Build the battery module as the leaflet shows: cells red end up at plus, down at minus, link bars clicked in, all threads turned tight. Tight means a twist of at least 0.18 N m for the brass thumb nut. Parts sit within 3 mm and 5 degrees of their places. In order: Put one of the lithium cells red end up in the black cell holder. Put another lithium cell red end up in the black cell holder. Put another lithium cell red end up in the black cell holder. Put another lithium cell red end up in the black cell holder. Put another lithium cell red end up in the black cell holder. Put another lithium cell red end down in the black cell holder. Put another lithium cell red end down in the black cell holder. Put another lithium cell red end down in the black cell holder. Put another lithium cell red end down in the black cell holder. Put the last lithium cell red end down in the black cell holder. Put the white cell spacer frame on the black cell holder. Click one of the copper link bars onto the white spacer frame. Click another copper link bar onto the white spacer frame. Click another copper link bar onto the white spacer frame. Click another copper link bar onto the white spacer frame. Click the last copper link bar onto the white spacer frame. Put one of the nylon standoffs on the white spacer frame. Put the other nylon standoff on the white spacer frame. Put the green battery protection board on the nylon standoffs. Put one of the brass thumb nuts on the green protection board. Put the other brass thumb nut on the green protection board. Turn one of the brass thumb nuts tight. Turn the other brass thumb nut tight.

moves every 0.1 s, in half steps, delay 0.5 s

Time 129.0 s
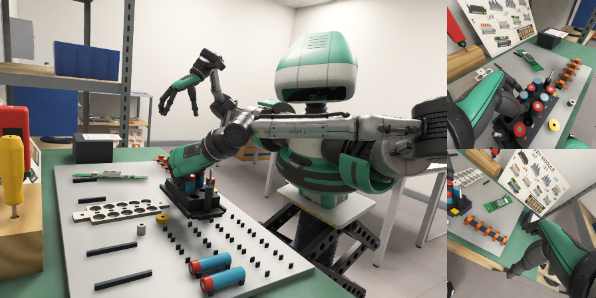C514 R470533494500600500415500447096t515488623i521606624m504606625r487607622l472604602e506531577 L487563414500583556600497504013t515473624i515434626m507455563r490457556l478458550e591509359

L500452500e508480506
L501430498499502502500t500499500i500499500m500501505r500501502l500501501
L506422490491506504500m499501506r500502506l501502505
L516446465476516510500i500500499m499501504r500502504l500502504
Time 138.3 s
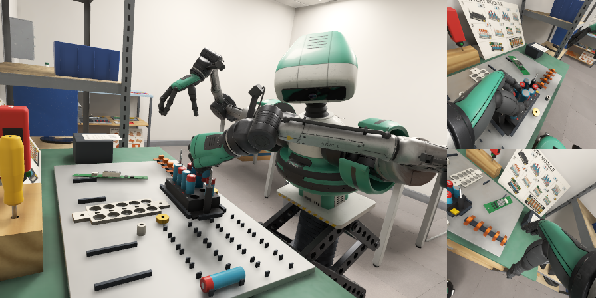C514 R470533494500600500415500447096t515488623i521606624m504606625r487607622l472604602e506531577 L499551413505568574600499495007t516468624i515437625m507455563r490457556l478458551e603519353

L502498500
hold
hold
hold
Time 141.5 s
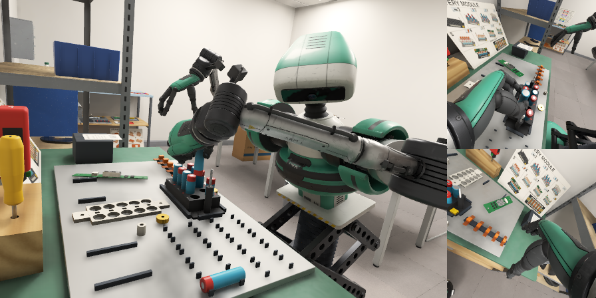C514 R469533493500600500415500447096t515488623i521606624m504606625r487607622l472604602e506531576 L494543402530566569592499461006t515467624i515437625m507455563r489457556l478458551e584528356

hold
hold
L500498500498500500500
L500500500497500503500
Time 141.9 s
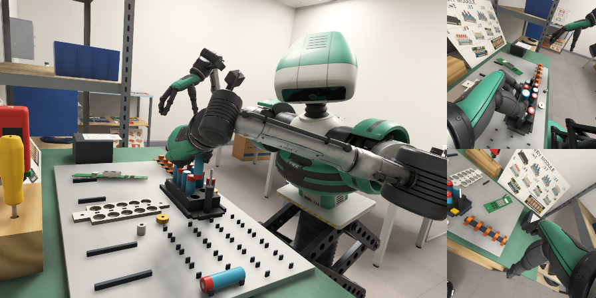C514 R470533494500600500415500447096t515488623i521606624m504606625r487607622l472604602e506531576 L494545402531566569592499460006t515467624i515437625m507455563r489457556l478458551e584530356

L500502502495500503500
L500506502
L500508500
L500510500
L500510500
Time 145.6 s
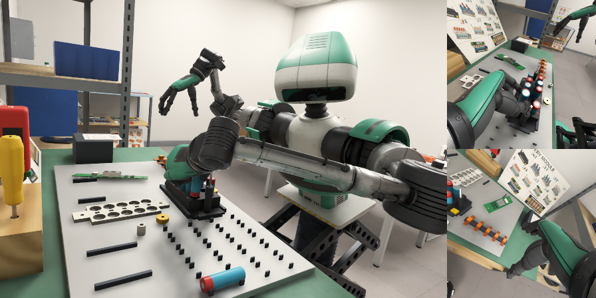C514 R470533494500600500415500447096t515488623i521606624m504606625r487607622l472604602e506531576 L494555403528568568592501460006t515467624i515437625m507455563r489457556l478458551e586535355

hold
hold
L500500500
hold
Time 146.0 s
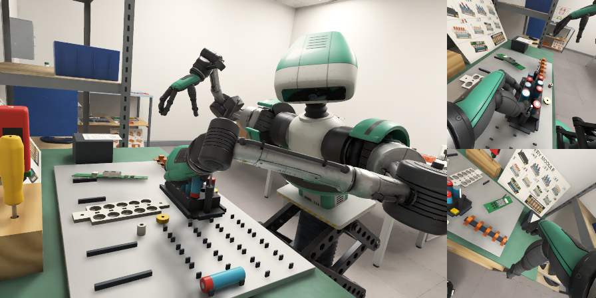C514 R470533494500600500415500447096t515488623i521606624m504606625r487607622l472604602e506531576 L494556402528568568592501460006t515467624i515437625m507455563r489457556l478458551e586535355

Lt501491497i502510497
Lt500499500i500501500
Lt500501500i500499500
Lt500501500i499498500
Lt500501500i500498500
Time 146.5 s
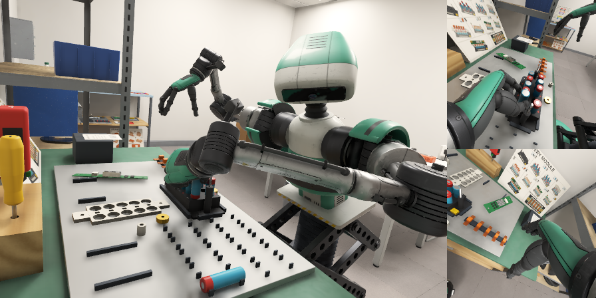C514 R470533494500600500415500447096t515488623i521606624m504606625r487607622l472604602e506531576 L494557402528568568592501460006t515467624i515437625m507455563r489457556l478458551e586535355

Lt500502500i500498500
Li500498500
hold
hold
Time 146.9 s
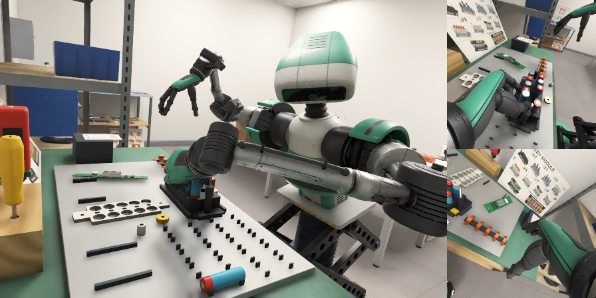C514 R470533494500600500415500447096t515488623i521606624m504606625r487607622l472604602e506531576 L494557402528568568592501460010t515470624i515436625m507455563r489457556l478458551e586535355

hold
L500490500499500502500
L503470495497500503500
L508462484486504512500m500500501r500501501l500500501
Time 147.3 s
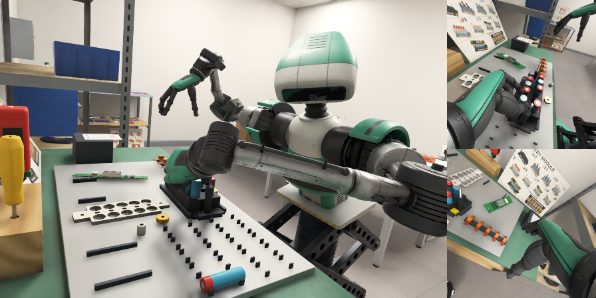C514 R470533494500600500415500447096t515488623i521606624m504606625r487607622l472604602e506531576 L494557402528568568592501460012t515471624i515434625m507455563r489457556l478458551e586535355

L517476461469510524500t500501500m500501505r500502503l501502503
L525494444457514534500m500502507r500501503l500501503e541478492
L528506439452514539500m500501504r500502507l501502505
L529512441452514539500m500502504l500501503
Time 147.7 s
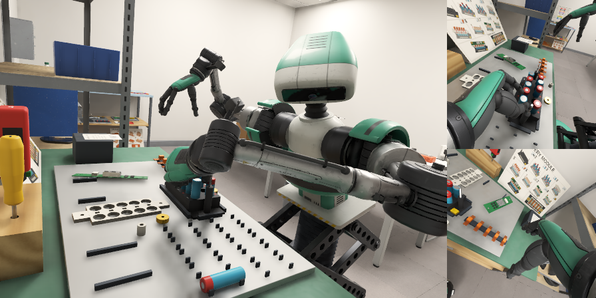C514 R470533494501600500415500447096t515488623i521606624m504606625r487607622l472604602e506531576 L494554402528569567592502460013t515472624i515433625m507455563r489457556l478458551e586534355

L531514441452514539500m500501504r500500504
L530514439452516539500r500500502l500500502
L531516441452516537500r500500502
L531516441452514537500m500499502l501500502
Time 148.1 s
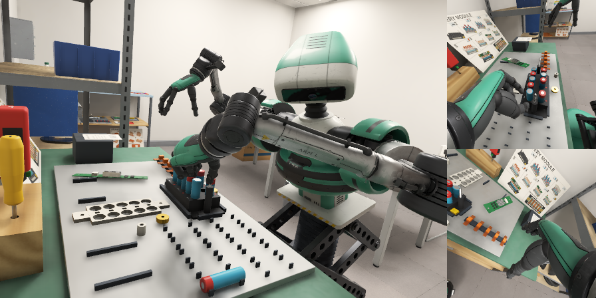C514 R470533494500600500415500447096t515488623i521606624m504606625r487607622l472604602e506531577 L498552390514590542586510451013t515472624i515433625m507457568r490459560l478459554e593530353

L531518441452514537500e575506504
L531520441453514536500l501500501
L531520441454514538500m499499501
L530522439452514539500l500500501
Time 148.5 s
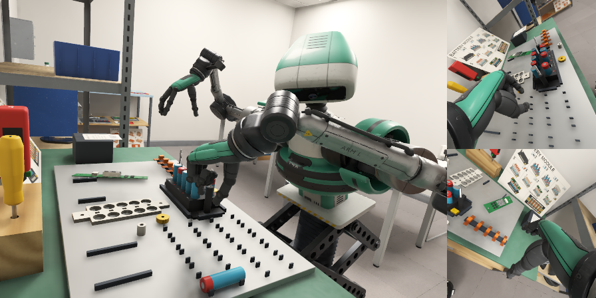C514 R470533494501600500415500447096t515488623i521606624m504606625r487607622l472604602e506531577 L504556376488599508576514436012t515472624i515433625m507458572r490460565l478460557e607532351

L530522439452514537500
L526526446459514533500
L519532460469510524500
L510530475481506515500
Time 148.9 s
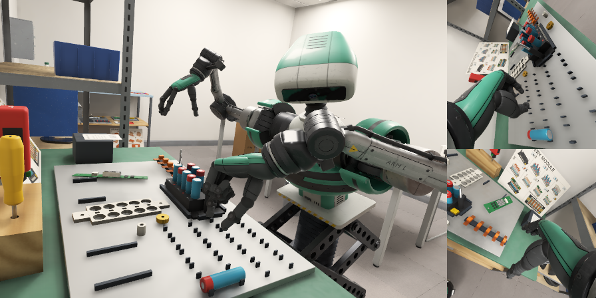C514 R470533494501600500415500447096t515488623i521606624m504606625r487607622l472604602e506531577 L509560361459588477565510424012t515472624i515433625m507457573r490460566l479460559e624534353

L503520489491502506500
L501510498
hold
hold
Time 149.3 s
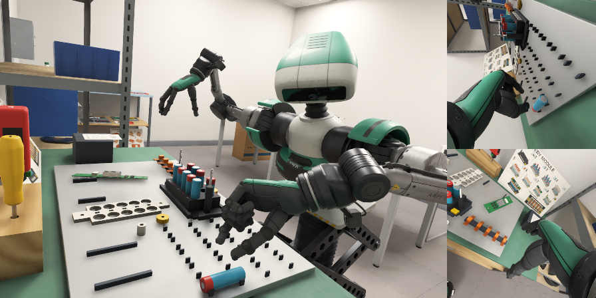C514 R470533494500600500415500447096t515488623i521606624m504606625r487607622l472604602e506531577 L513565349436565459556502417013t515472624i515433625m506456574r490460566l478460559e638536358

hold
L505488497507504502500
L511480495514508505500
L511490493512506505500
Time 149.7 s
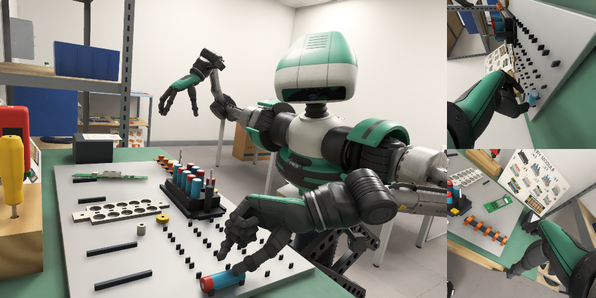C514 R470533494500600500415500447096t515488623i521606624m504606625r487607622l472604602e506531577 L514568348434562457555500416013t515472624i515433625m506456574r490460566l478460559e640537358

L505508497507502504500
L502514500
L502510500
hold
L500502500
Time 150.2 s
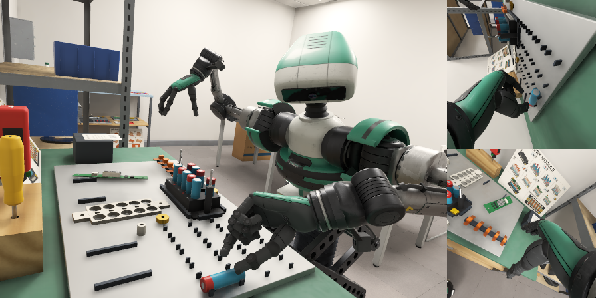C514 R470533494500600500415500447096t515488623i521606624m504606625r487607622l472604602e506531577 L515566347431562463552506415013t515472624i515433625m506456574r490460566l478460559e641536359

hold
L500500500
hold
L500506500500502500500
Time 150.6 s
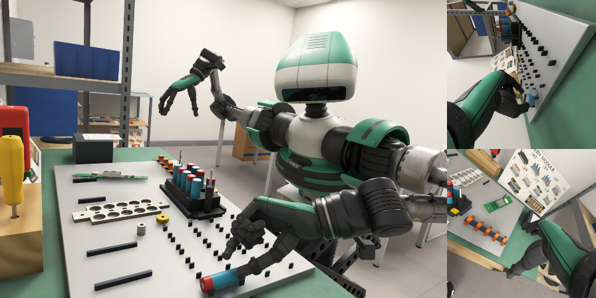C514 R470533494500600500415500447096t515488623i521606624m504606625r487607622l472604602e506531577 L516568347431562464552509415013t515472624i515433625m506456574r490460566l478460559e642537359

L501514498
L502518500
L500518500
L500516500
L500510500
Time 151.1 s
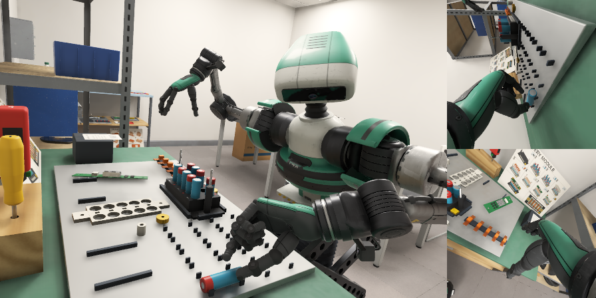C514 R470533494500600500415500447096t515488623i521606624m504606625r487607622l472604602e506531577 L515568347430562464552509415013t515472624i515433625m506456574r490460566l478460559e641537359

hold
hold
L500500502
hold
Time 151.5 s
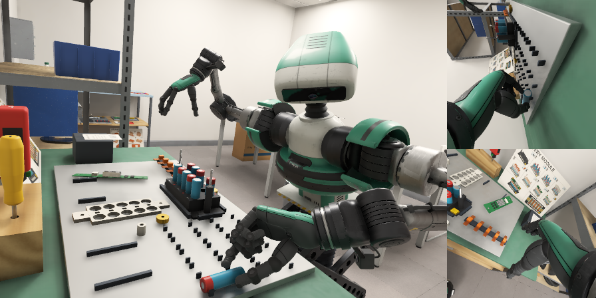C514 R470533494500600500415500447096t515488623i521606624m504606625r487607622l472604602e506531577 L516572347430562465551509414013t515472624i515433625m506456574r490460566l478460559e641537359

L500500500t500497500i500503500
Lt500495500i500505500
Li500505500
Lt500495500
Lt501497499i501504499
Lt501491497i501511497m500500498r500500498l501500499
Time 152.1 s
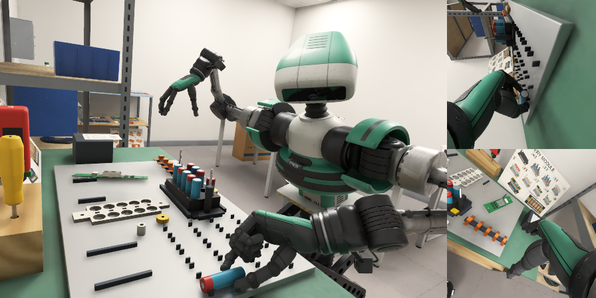C514 R470533494500600500415500447096t515488623i521606624m504606625r487607622l472604602e506531577 L516573347430562465551509414013t515472624i515433625m506456574r490460566l478460559e641537359

Lt502485495i503517494m500500497r500500497l501500497
Lt502483495i503518494
Lt502483495m500500497r500500497
L500496500m500500497r500500497l501500498
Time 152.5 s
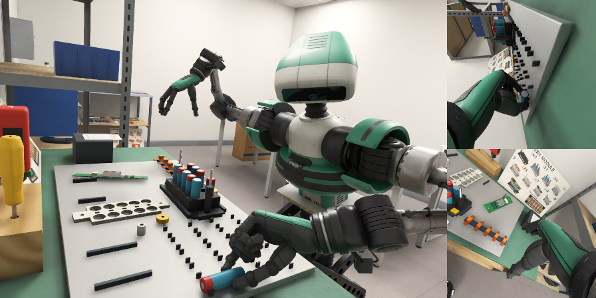C514 R470533494500600500415500447096t515488623i521606624m504606625r487607622l472604602e506531577 L515573347430562465551509414008t515469625i515436626m506456574r490460566l478460559e641537359

L500490502500498500500m500500497l501499498
L497474511505496497500m500500497r500500497l500499498
L493458522513492493500
L486446545525486483500t501483494m500500497r500499497l500500498
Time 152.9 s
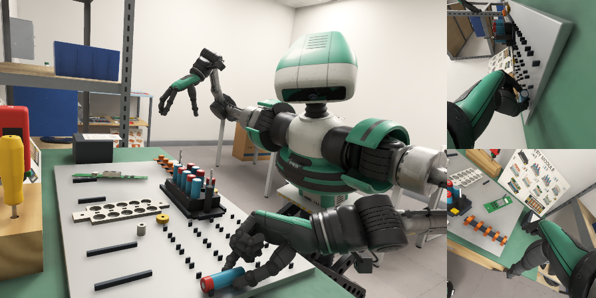C514 R470533494500600500415500447096t515488623i521606624m504606625r487607622l472604602e506531577 L515573347430562465551509414006t515468624i516437625m506456571r490460563l479460556e641537359

L480442567537480476500
L476442576545476472500m500500497r500499498l500499498
L474442579548476471500e443484477
L474442579550474471500
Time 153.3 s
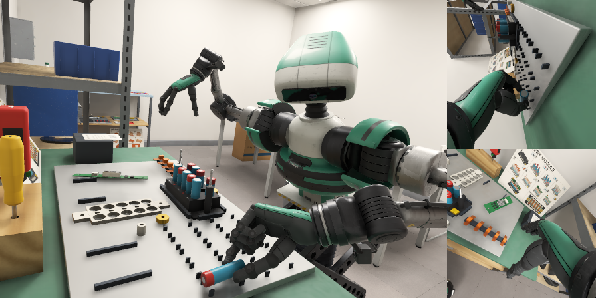C514 R470533493500600500415500447096t515488623i521606624m504606625r487607622l472604602e506531577 L515568349433566465554511417006t515468624i516437625m506456567r490460560l479459554e641537359

L474440579548474469500m500499499r500499499l500500499
L474442579548474469500
L474444579548474471500
L474446579550474471500r500499499
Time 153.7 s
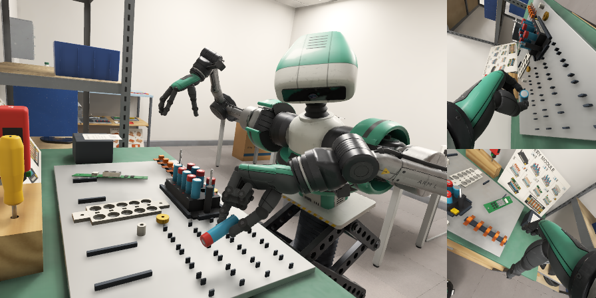C514 R470533494500600500415500447096t515488623i521606624m504606625r487607622l472604602e506531577 L511557365454586480570522432006t515467624i516437625m506456564r490459557l478459552e631535355

L476446578550476471500
L476446576548476471500e443468504
L476450576548474469500
L476460578548474469500
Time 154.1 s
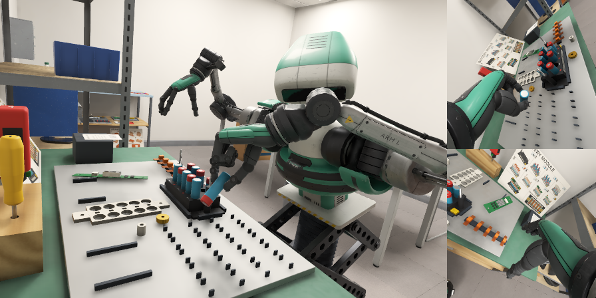C514 R470533494500600500415500447096t515488623i521606624m504606625r487607622l472604602e505531576 L506545383477597506587523456006t515467624i516437625m506455563r490458556l478459551e616530352

L479478573545476472500
L485518549531484482500
L493556522515492492500e503520495
L499564504506498499500t503484495e513520495
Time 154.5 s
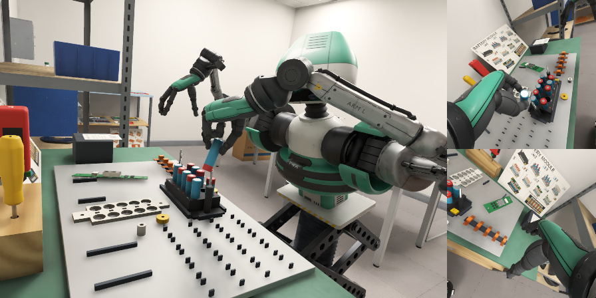C514 R470533494500600500415500447096t515488623i521606624m504606625r487607622l472604602e506531576 L502533401495592538597513480006t515467624i516437625m506455563r490457556l478459551e602523353

L502550500
L502528500
L502518501
hold
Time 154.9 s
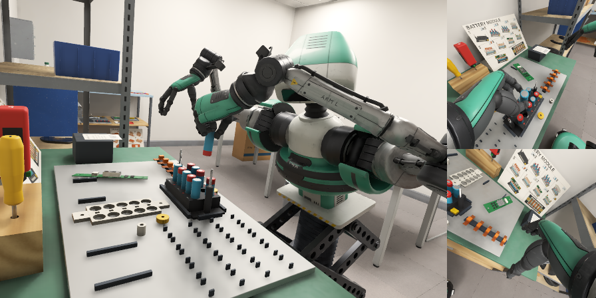C514 R470533494500600500415500447096t515488623i521606624m504606625r487607622l472604602e505531576 L499536413502582558600501494006t515467624i516437625m506455563r490457556l478459551e597524353

L500502498
hold
hold
hold
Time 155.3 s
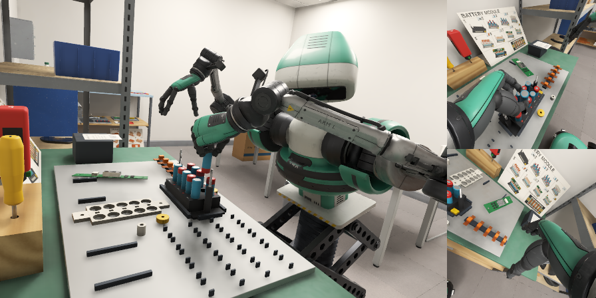C514 R470533494500600500415500447096t515488623i521606624m504606625r487607622l472604602e506531577 L499544414502581559600501494006t516467624i516437625m506455563r490457556l478459551e599527352

L500500500501500498500t502486495i502515495
L501502498502500493500t501488496i501513496
L501504498502500493500i501512496
L502508500t502489497i501511497
L502510500t501490497i501510497
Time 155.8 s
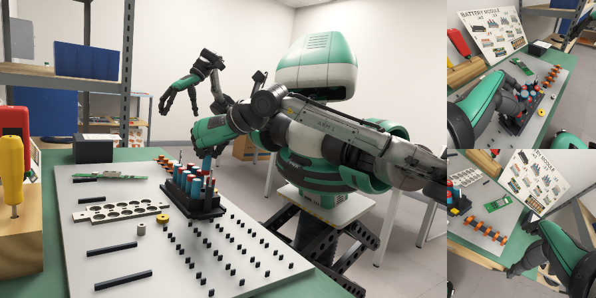C514 R470533494500600500415500447096t515488623i521606624m504606625r487607622l472604602e506531577 L499545413502581559600501494006t516467624i516437625m506455563r490457556l478459551e599527352

L502510500
L500510502t501491497i501510497
L500512502t501491498
L500512500
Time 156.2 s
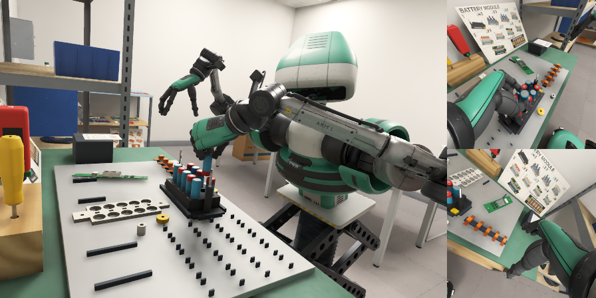C514 R470533494500600500415500447096t515488623i521606624m504606625r487607622l472604602e506531577 L499545413505580560600498494007t516468624i516437625m506455563r490457556l478459551e598527352

L500510498i501509498
L500510500
L502510500
L502510500
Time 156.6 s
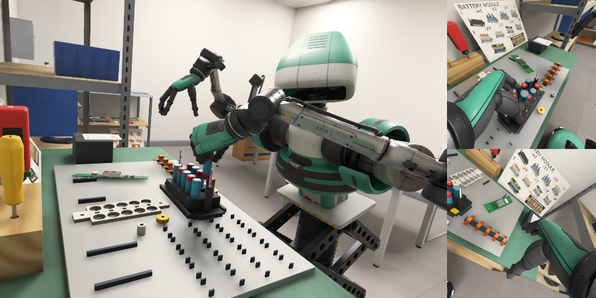C514 R470533494500600500415500447096t515488623i521606624m504606625r487607622l472604602e506531577 L499548413505580560600498494007t516468624i515437625m506455563r490457556l478459551e599528352

L500510500
L500510500
L500510502
L500510502t500492497
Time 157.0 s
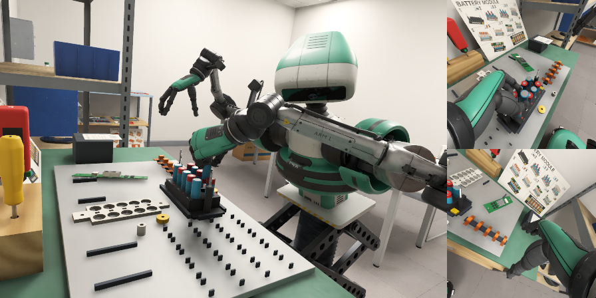C514 R470533494500600500415500447096t515488623i521606624m504606625r487607622l472604602e506531577 L499550413505580560600498494007t516468624i515437626m506455563r490457556l478459551e599529352

L500508500
L500506498
L502506500
L502510500
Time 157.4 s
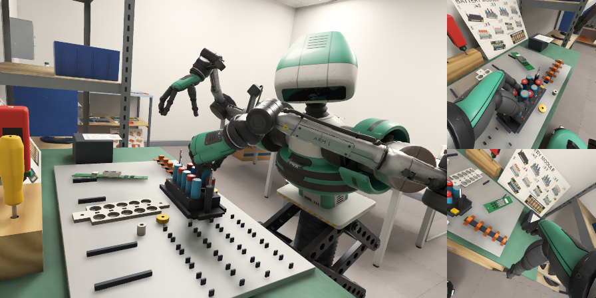C514 R470533494500600500415500447096t515488623i521606624m504606625r487607622l472604602e506531577 L499553413505580560600498494007t516468624i515437626m506455563r490457556l478459551e599530352

L502512500
L502496500
hold
hold
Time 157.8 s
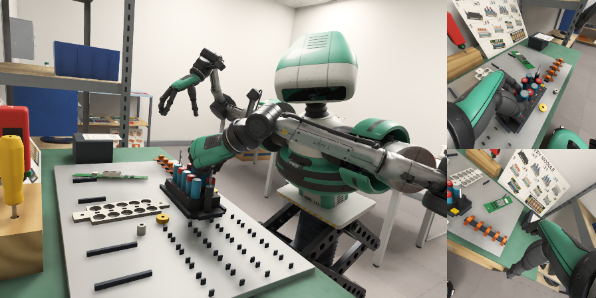C514 R470533494500600500415500447096t515488623i521606624m504606625r487607622l472604602e506531577 L499555413505580560600498494007t515468624i515437626m506455563r490457556l478459551e599531352

hold
hold
hold
L502496500t500490498i502512496
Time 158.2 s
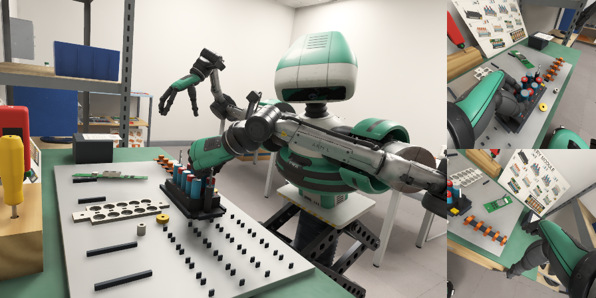C514 R470533494500600500415500447096t515488623i521606624m504606625r487607622l472604602e506531577 L499555413505580560600498494007t516468624i515437626m506455563r490457556l478459551e599531352

L502490500t500485496i503517494r499500500
L502474500500496502500t500483495i503518494
L502460501500488502500t501482494
L509466504500472500500
L514478507502454500500
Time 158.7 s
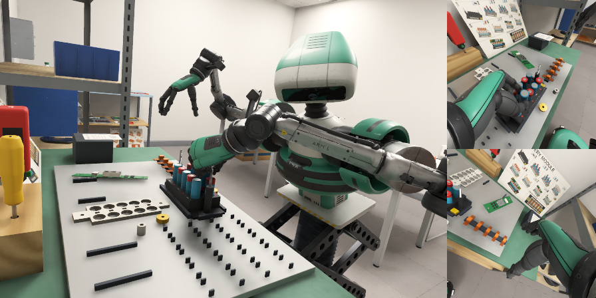C514 R470533494500600500415500447096t515488623i521606624m504606625r487607622l472604602e506531577 L499555413505580560600498494007t515468624i515437626m506455563r490457556l478459551e599531352

L516488508502446501500
L516494508502446501500
L515498511502446501500e514474505
L515500511502446501500
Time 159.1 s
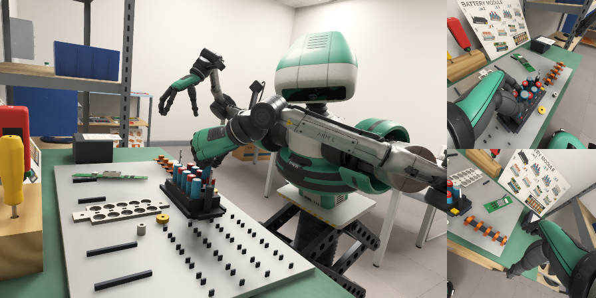C514 R470533494501600500415500447096t515488623i521606624m504606625r487607622l472604602e506531577 L500549413499580560600498505006t514468624i515438626m506455563r490457556l478459551e602528352

L515500511502444501500
L513500509502444500500
L513500511500446500500
L511504512500446502500e440460517
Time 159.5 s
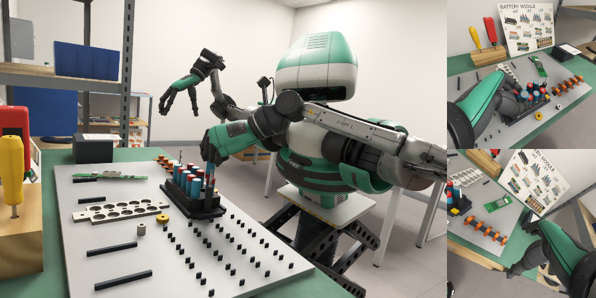C514 R470533494500600500415500447096t515488623i521606624m504606625r487607622l472604602e506531577 L502547415474579555590499544006t514468624i515438626m506455563r490457556l478459551e608524352

L511512512502450501500e437462520
L506520509502460500500e441472519
L491520496500476500500t503483495
L478518485
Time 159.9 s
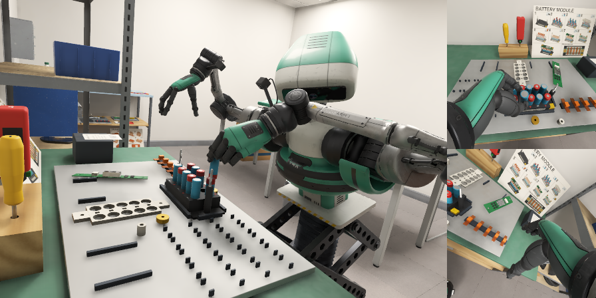C514 R470533494500600500415500447096t515488623i521606624m504606625r487607622l472604602e506531577 L505548416453579540564499576006t514468624i515438626m506455563r490457556l478459551e602518354

L475512482
L480508486
L490508494
L498506499
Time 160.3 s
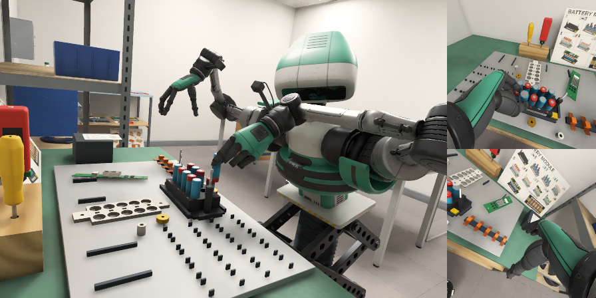C514 R470533494500600500415500447096t515488623i521606624m504606625r487607622l472604602e506531577 L505551416442578525540500592006t514468624i515438626m506455563r490457556l478459551e591513357

L500504500
hold
hold
hold
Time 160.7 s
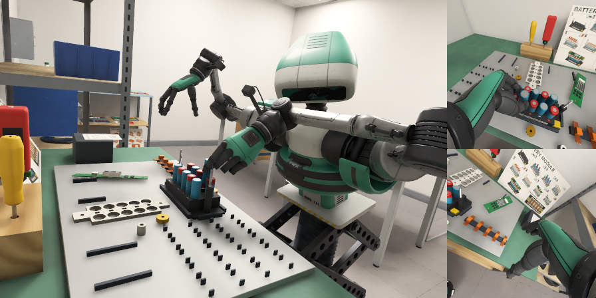C514 R470533494500600500415500447096t515488623i521606624m504606625r487607622l472604602e506531577 L501554414443578525539500592006t515468624i515438626m506455563r490457556l478459551e589515357

L500500500
L498500500501500498500
L498502500
L498504500
L500506500
L500508500
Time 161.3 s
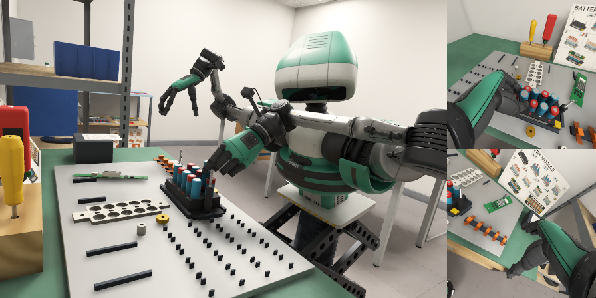C514 R470533494500600500415500447096t515488623i521606624m504606625r487607622l472604602e506531577 L501554414443578525539500592006t515468624i515438626m506455563r490457556l478459551e589515357

L500510500
L500510500
L502510500
L502510500
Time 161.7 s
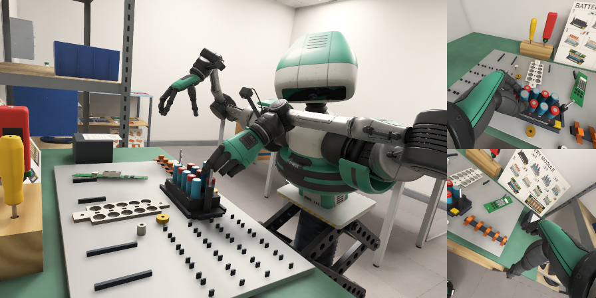C514 R470533494500600500415500447096t515488623i521606624m504606625r487607622l472604602e506531577 L500555414443578525539499592006t515468624i515438626m506455563r490457556l478459551e589515357

L500510500
L500510500
L500510502
L500510502
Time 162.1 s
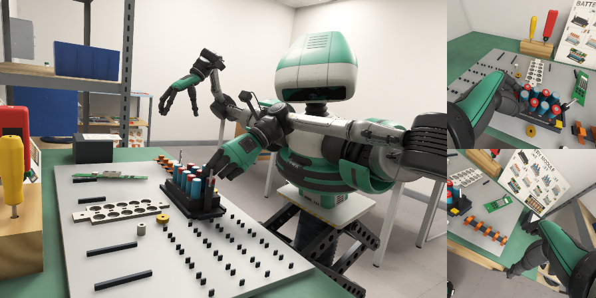C514 R470533494500600500415500447096t515488623i521606624m504606625r487607622l472604602e506531577 L500557414443578525539499592006t515468624i515438626m506455563r490457556l478459551e588517357

L502506500
L500498500
L500498500
hold
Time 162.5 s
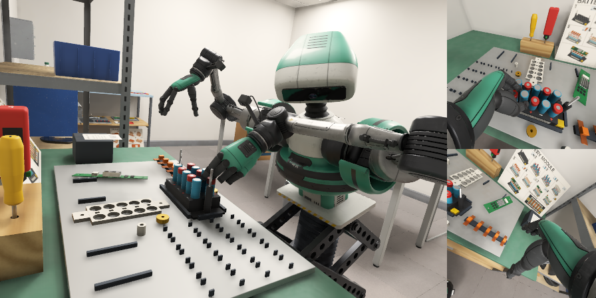C514 R470533494500600500415500447096t515488623i521606624m504606625r487607622l472604602e506531577 L500560413443578525539499592006t515468624i515438626m506455563r490457556l478459551e588518357

hold
hold
hold
Lt502486496i502514495
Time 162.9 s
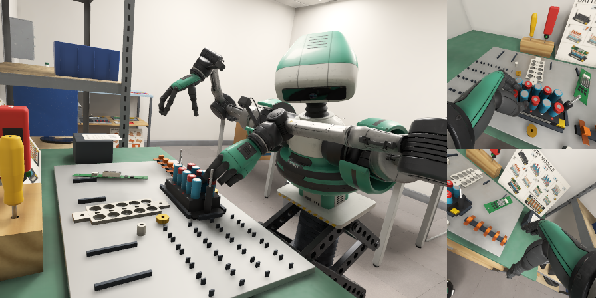C514 R470533494500600500415500447096t515488623i521606624m504606625r487607622l472604602e506531577 L500560414443579525539499592006t515468624i515438626m506455563r490457556l478459551e588518357

Lt501495499i501506499
Lt500501500i500499500
Lt500501500
Lt500502500i500498500
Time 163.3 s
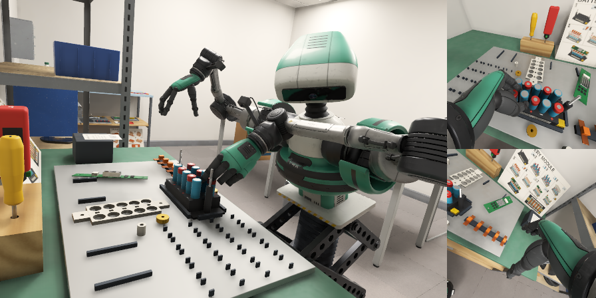C514 R470533494500600500415500447096t515488623i521606624m504606625r487607622l472604602e506531577 L500560413443579525539499592006t515468624i515438626m506455563r490457556l478459551e588518357

Lt500502500i500498500
Lt500503500i500497500
Lm500500501r500500501l500500501
Li500499500m500502504r500502504l501501504
